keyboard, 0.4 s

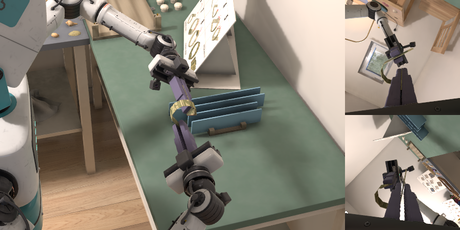R 43 924 1052, -20 2 98, -77 62 -17, 8. L 61 898 1099, 25 3 -97, 79 57 22, 1. Camera 1970, 2 64 77, 100 -3 0

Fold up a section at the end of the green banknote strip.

R> r3 s1 i6 q1 l25 L> a1 f2 s1 k1 j5 x1
